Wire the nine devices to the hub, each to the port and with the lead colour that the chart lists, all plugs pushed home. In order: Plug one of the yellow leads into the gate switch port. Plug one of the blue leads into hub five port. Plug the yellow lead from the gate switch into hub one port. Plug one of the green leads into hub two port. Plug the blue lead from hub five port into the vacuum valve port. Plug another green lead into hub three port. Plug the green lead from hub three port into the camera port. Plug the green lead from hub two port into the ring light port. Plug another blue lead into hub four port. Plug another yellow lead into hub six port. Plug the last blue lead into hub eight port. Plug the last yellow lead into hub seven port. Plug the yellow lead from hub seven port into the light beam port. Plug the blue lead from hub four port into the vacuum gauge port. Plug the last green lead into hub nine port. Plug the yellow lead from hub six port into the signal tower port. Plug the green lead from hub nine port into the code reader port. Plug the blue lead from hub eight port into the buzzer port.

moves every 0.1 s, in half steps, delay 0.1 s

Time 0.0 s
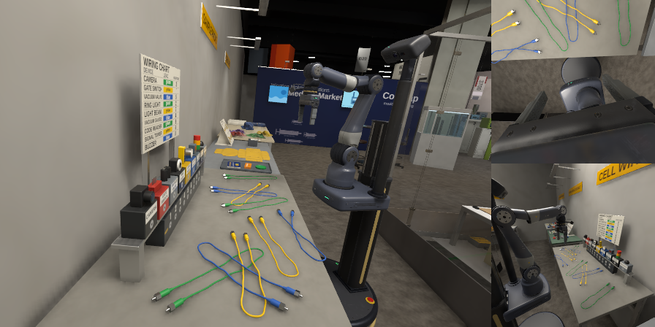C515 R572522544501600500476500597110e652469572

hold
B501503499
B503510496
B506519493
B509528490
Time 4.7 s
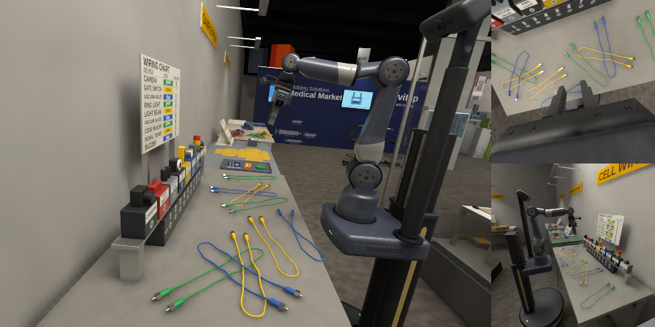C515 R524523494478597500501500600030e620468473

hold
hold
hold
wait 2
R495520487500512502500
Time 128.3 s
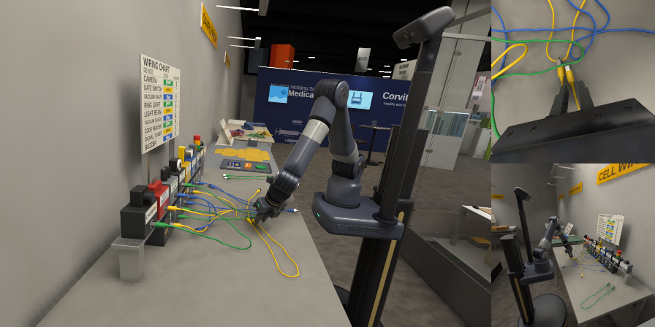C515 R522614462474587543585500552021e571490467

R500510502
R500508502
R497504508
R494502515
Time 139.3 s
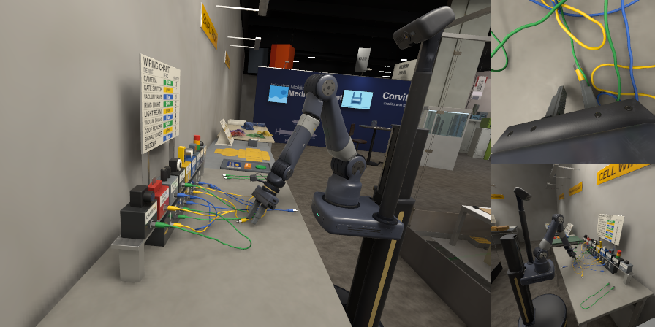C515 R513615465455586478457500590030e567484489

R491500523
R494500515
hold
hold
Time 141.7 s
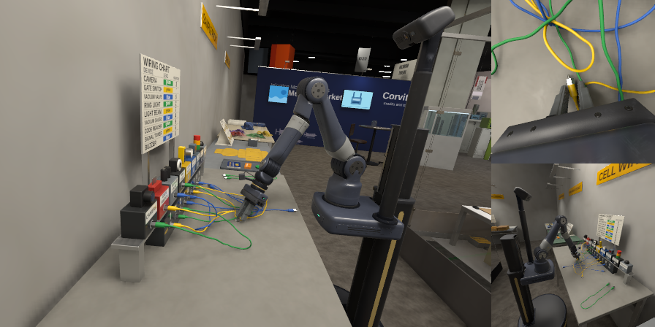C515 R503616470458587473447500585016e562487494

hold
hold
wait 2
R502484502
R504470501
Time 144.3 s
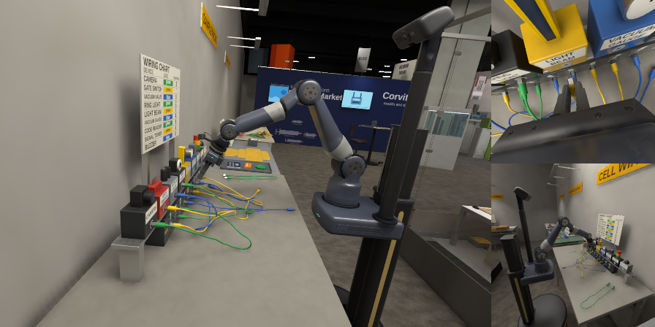C515 R457585493455589501503500600012e558489501

hold
hold
R502498500
hold
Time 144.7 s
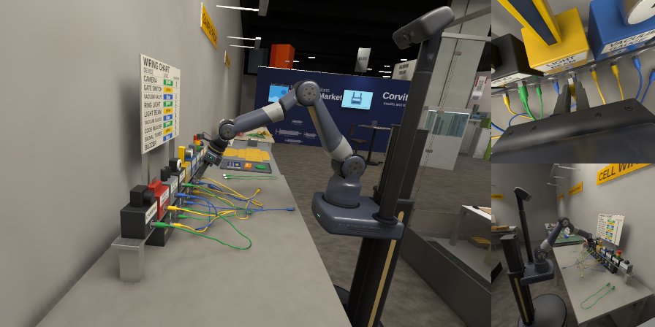C515 R456585493454589501502500600012e557490501

hold
R498496500
R492496499
R490498499
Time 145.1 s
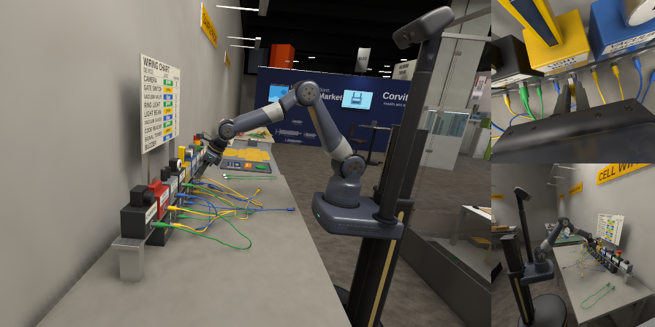C515 R456585492454589501502500600012e557490501

R490498501
R490498501
R490498501
R488496501500500502500
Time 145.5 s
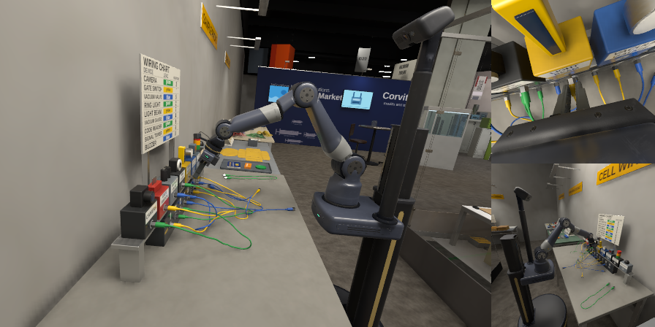C515 R453585492455589501502500600012e555491500

R486496502
R484496502
R482496502
R482496502499500506500
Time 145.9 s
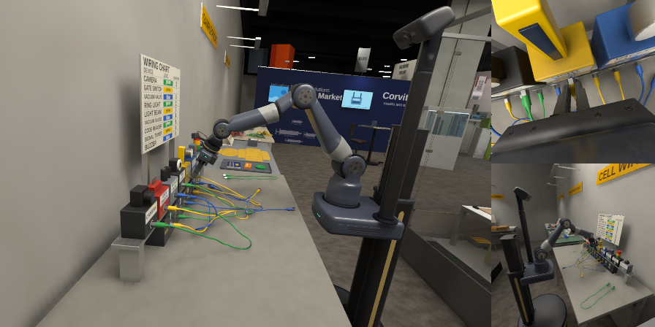C515 R451585492455590501502500600012e553493500

R484494502
hold
hold
hold
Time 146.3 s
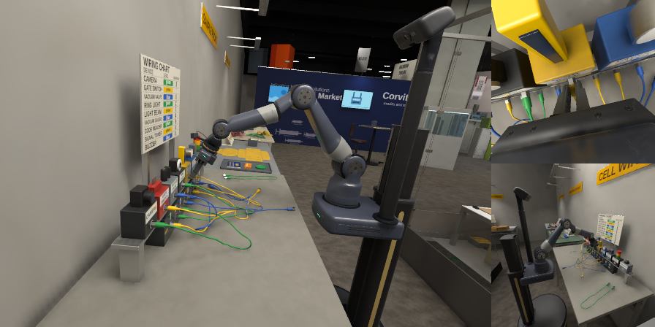C515 R450585492455589501502500600012e553494500

R494496501500500504500
R500498502500500500514
R502498502500500500512
hold
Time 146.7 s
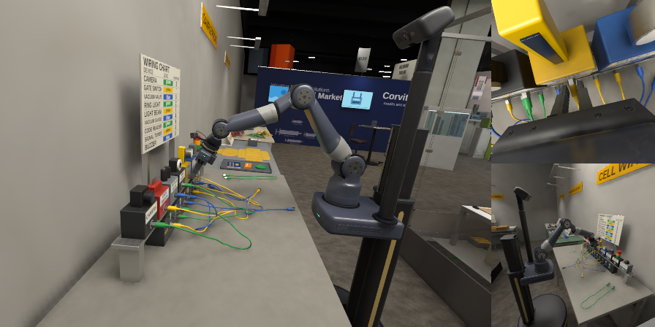C515 R450584492455590501502500600018e553493500

hold
R504494500
R514476500
R525460507
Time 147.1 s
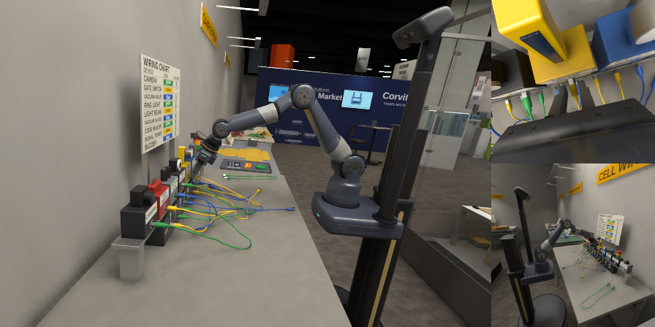C515 R451584492455589501502500600024e553493500

R536464534500508502500
R538486566500518502506
R536516592498526502500
R530542609500530502500
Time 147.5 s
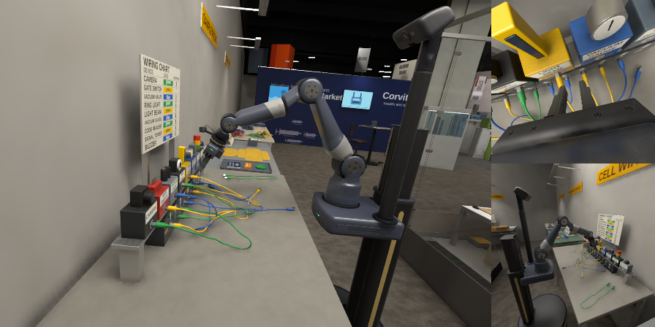C515 R458579502454589505511500599030e560487503

R526554612500530502500
R526556614502530504500
R526552610502530504500
R525554606502528504500
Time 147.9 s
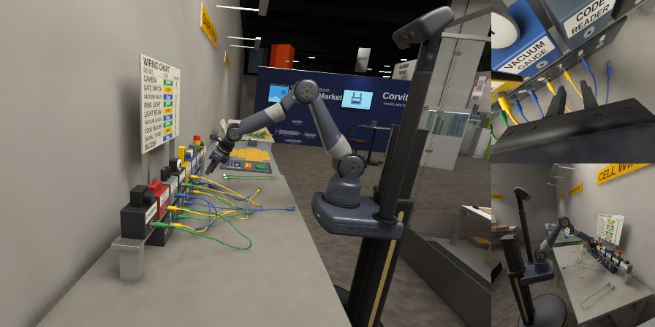C515 R463591526455588516533500594030e559488511

R520554596502526502500
R515550585500522502500
R504546562500516502500
R497538537502508502500
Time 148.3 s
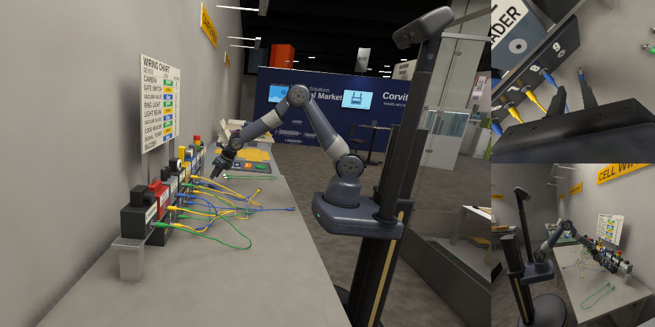C515 R467603547457587524550501587030e555492519

R496520517
R501504506
hold
hold
R499522504500512500493
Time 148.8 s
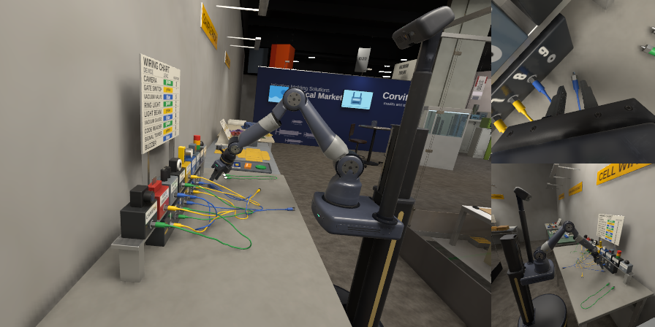C515 R466607550457587526552500586030e551496522

R495544507500522500500
R495542505500516500500
R500528502
R502518502
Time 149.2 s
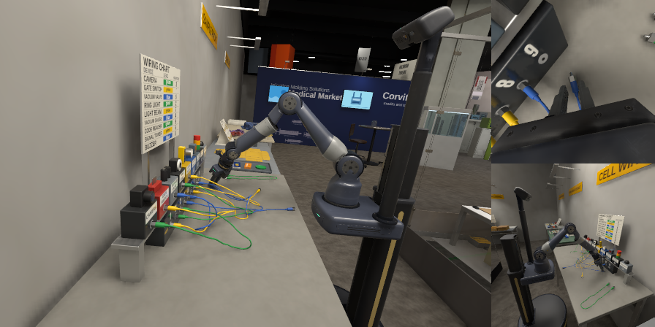C515 R465614551460587530560500580023e547501521

R502514500
R502510500
R502508500
hold
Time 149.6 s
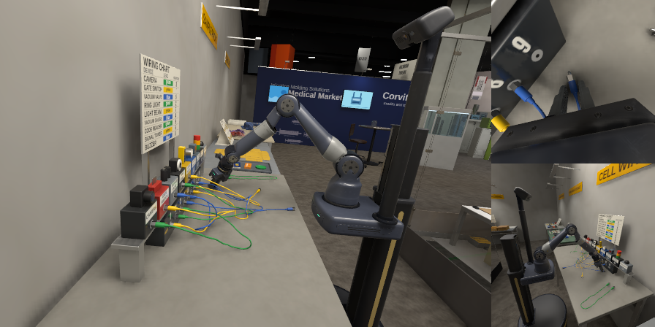C515 R465617551460587530561500580023e545503522

hold
R502500502500500500477
hold
hold
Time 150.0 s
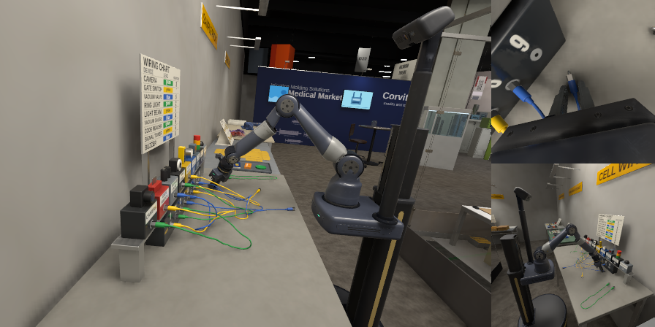C515 R465618551460587530561500580018e545503522

R502500502
hold
hold
R502472500
R502442498500498500500
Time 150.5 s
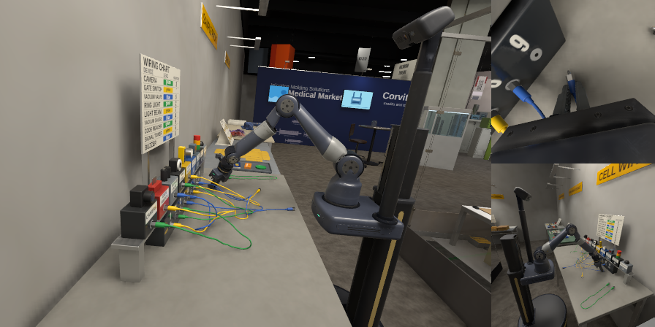C515 R465618551460587530561500580012e545503522

R504414485500488500500
R510404467500476498500
R516404434498464498500
R521418407498456498500
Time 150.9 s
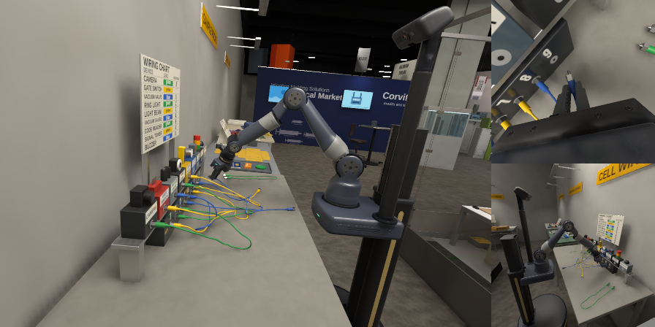C515 R466601547458587526553500585012e554493520

R524428390500450498500
R522440388500450496500
R493470410498454496500
R461500442498464496500
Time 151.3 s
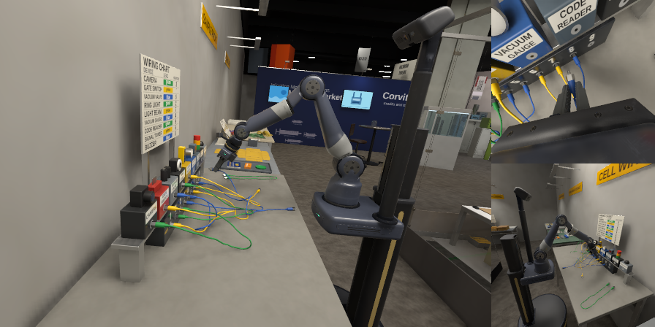C515 R470587528453587512524500597012e566483512

R442510473500478498500
R447504495500492500500
R470500502
R490498501
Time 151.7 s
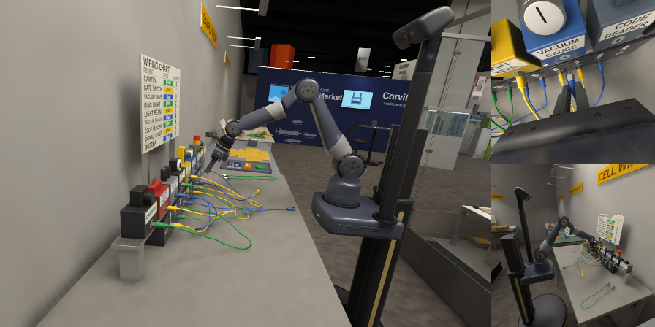C515 R460586517454589501502500600012e559487511

hold
hold
hold
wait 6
R496498502
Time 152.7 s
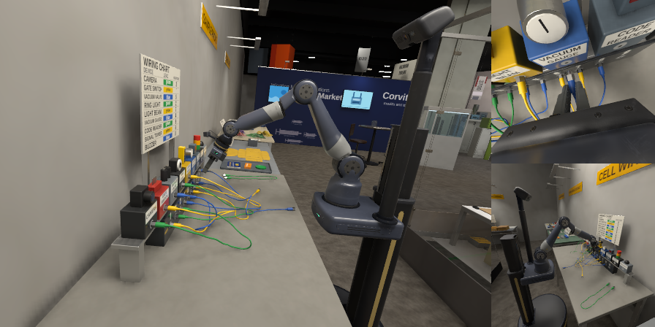C515 R458586517453588501502500600012e559488511

R490498501
R488498501
R486498502
R486498502500500502500
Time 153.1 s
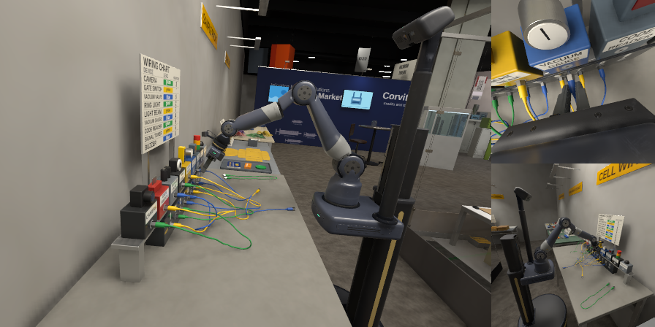C515 R456586517454589501502500600012e557489512

R488498501
R488496501
R486496502500500502500
R484496502
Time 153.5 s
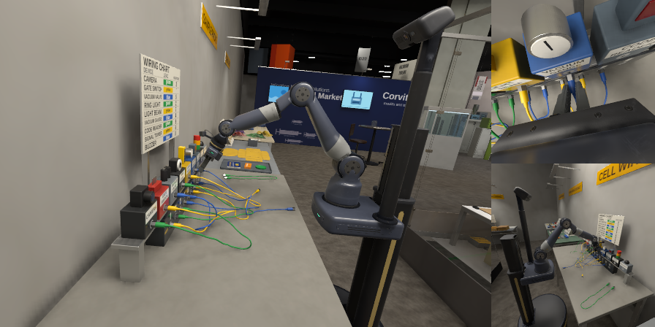C515 R454586517453588501502500600012e555491512

R482496502
R482496502
R486494502
hold
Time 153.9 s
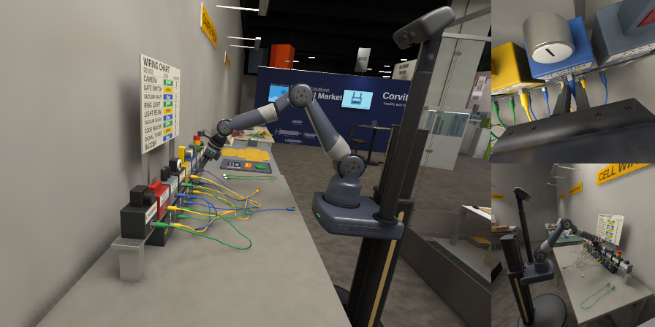C515 R452586517454589501502500600012e554492512

hold
hold
hold
hold
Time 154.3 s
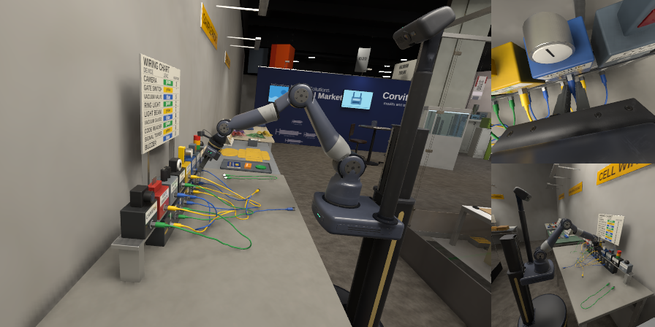C515 R452586517454589501502500600012e554492512

hold
hold
hold
hold
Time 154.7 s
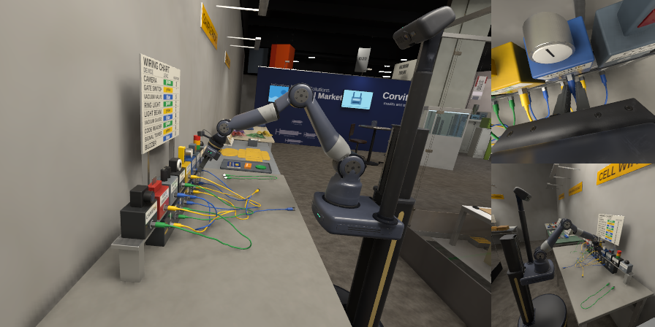C515 R452586517454589501502500600012e554492512

hold
hold
hold
hold
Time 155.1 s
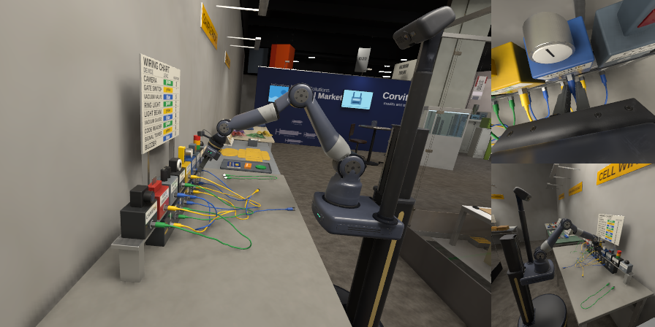C515 R452586517454589501502500600012e554492512

hold
hold
hold
hold
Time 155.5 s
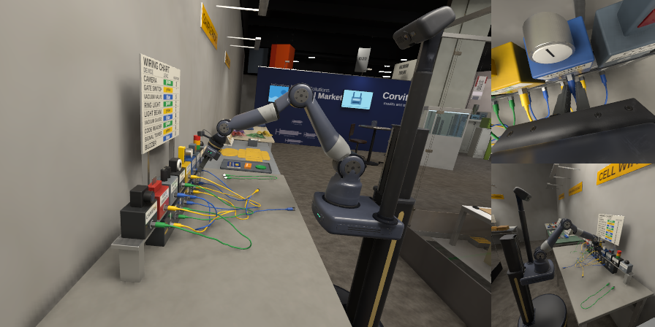C515 R452586517454589501502500600012e554492512

hold
hold
hold
hold
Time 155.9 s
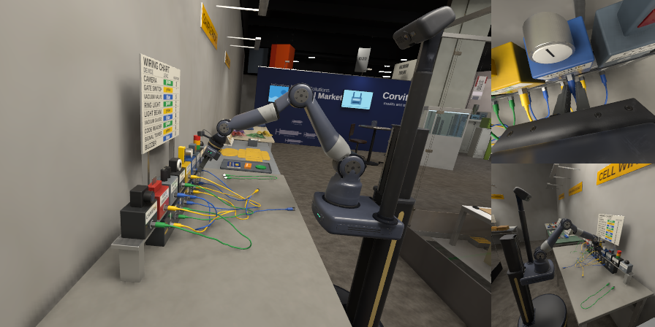C515 R452586517454589501502500600012e554492512

hold
hold
hold
hold
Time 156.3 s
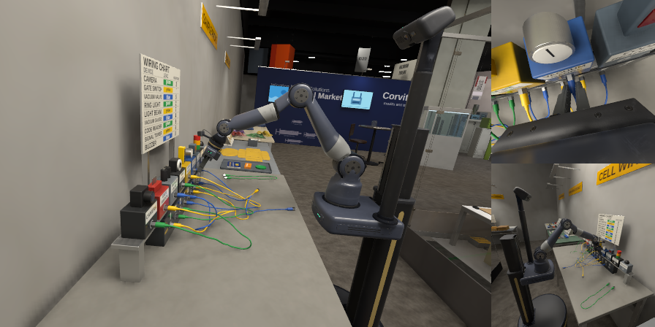C515 R452586517454589501502500600012e554492512

hold
hold
hold
hold
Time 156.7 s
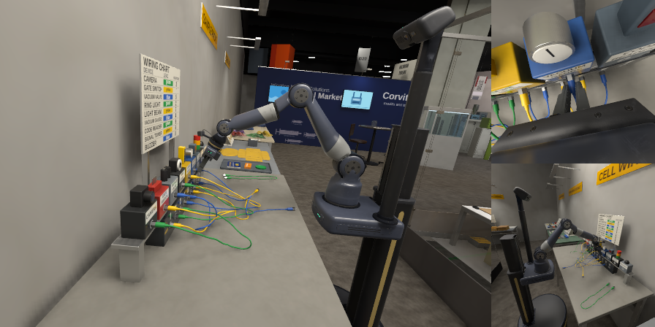C515 R452586517454589501502500600012e554492512

hold
hold
hold
hold
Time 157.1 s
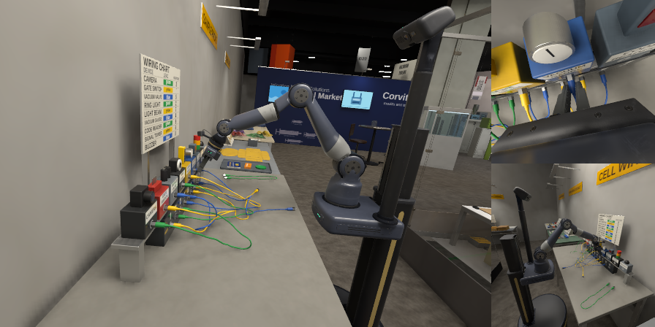C515 R452586517454589501502500600012e554492512

hold
hold
R494496501
R500498502500500502515
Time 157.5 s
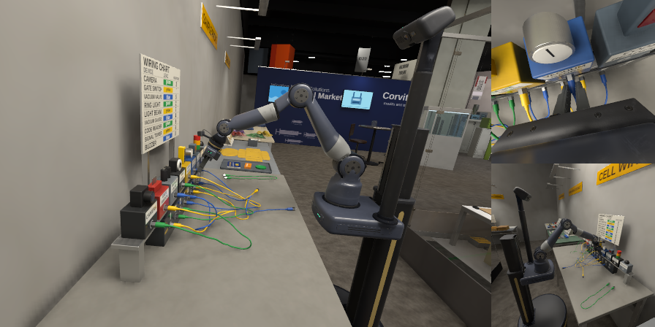C515 R452586517454589501502500600012e554492512

R502498502500500500512
hold
hold
R504496500
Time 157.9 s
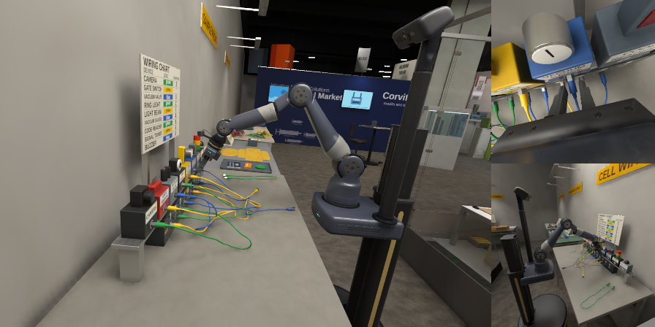C515 R452586518454589501502500600024e554492512

R514478500
R527460505
R540458529500498500500
R545474555500494500506
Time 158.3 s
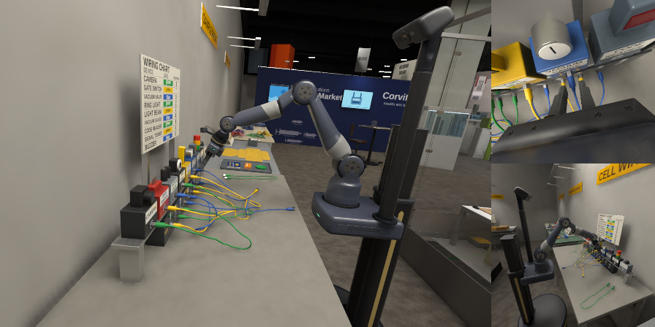C515 R456580518454589501502500600024e558489512

R547500583500492500500
R545522599500490502500
R542534608500490502500
R542536610500490502500
